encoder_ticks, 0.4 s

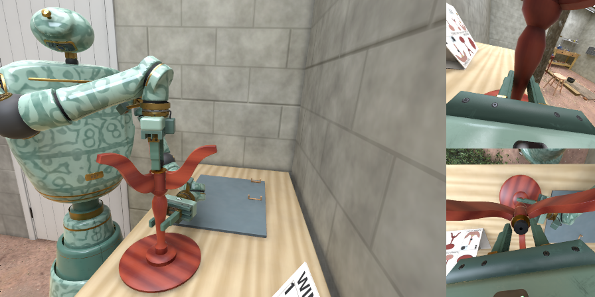R joints 89 -4 -65 68 129 -142 -105, 496 48 304, 0 1 -100, -74 67 0, 39. L joints 16 11 -15 84 120 -64 -71, 499 42 125, 37 -93 0, -93 -37 1, 27. Torso joints 366. Base. Camera 993 -247 505, -65 71 -27, 73 69 4
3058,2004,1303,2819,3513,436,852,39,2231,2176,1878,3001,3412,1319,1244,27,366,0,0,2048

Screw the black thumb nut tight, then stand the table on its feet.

3098,2013,1239,2812,3521,512,1074,21,2231,2175,1878,2999,3412,1319,1243,0,366,0,0,2048
